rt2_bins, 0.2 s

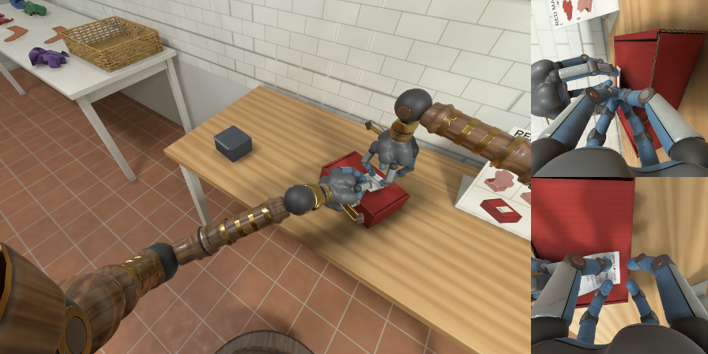R 728 -294 102, 9 -11 -99, -9 -99 10, 44, tips 0 -32 179, 32 0 179, 0 32 179, -32 0 179. L 665 -216 108, 60 -72 -34, -70 -27 -67, 2, tips 0 11 179, 11 0 179, 0 -11 179, -12 0 178. Base. Camera 113 12 726, 64 11 -76, 17 -99 0

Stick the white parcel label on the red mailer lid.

0 128 128 122 128 128 128 197 128 128 128 128 128 128 128 128 128 128 128 128 128 128 128 128 128 128 254 128 128 128 128 128 128 128 128 128 128 128 128 128 128 128
